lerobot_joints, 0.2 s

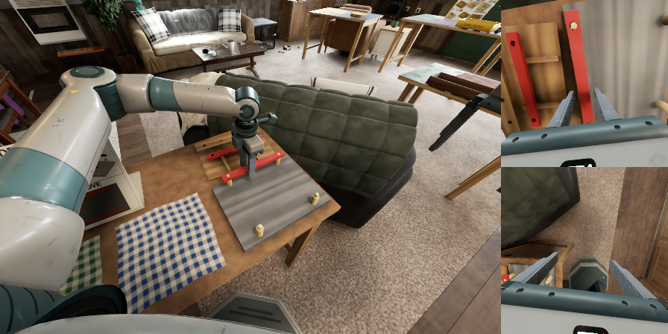R joints 108 71 -86 113 -76 107 -81, 489 -432 1076, 0 0 -100, -82 -57 0, 128. L joints 93 28 -100 105 90 -81 26, 575 95 872, 0 0 -100, -77 -63 0, 48. Torso joints 659. Base. Head 9 48. Camera 133 11 1383, 66 11 -75, 16 -99 0
{"right_j1.pos": 108.3, "right_j2.pos": 70.6, "right_j3.pos": -86.1, "right_j4.pos": 112.7, "right_j5.pos": -76.0, "right_j6.pos": 106.8, "right_j7.pos": -80.5, "right_grip.pos": 100, "left_j1.pos": 92.6, "left_j2.pos": 28.0, "left_j3.pos": -100.0, "left_j4.pos": 105.0, "left_j5.pos": 89.6, "left_j6.pos": -80.9, "left_j7.pos": 26.1, "left_grip.pos": 37, "t1.pos": 659.5, "forward.pos": 0.0, "left.pos": 0.0, "turn_left.pos": 0.0, "pan.pos": 9.1, "tilt.pos": 48.0}

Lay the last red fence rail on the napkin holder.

{"right_j1.pos": 108.4, "right_j2.pos": 70.6, "right_j3.pos": -86.1, "right_j4.pos": 112.8, "right_j5.pos": -75.9, "right_j6.pos": 106.8, "right_j7.pos": -80.5, "right_grip.pos": 100, "left_j1.pos": 92.7, "left_j2.pos": 28.0, "left_j3.pos": -100.0, "left_j4.pos": 105.2, "left_j5.pos": 89.6, "left_j6.pos": -81.0, "left_j7.pos": 26.2, "left_grip.pos": 37, "t1.pos": 659.6, "forward.pos": 0.0, "left.pos": -0.1, "turn_left.pos": 0.0, "pan.pos": 9.2, "tilt.pos": 48.0}
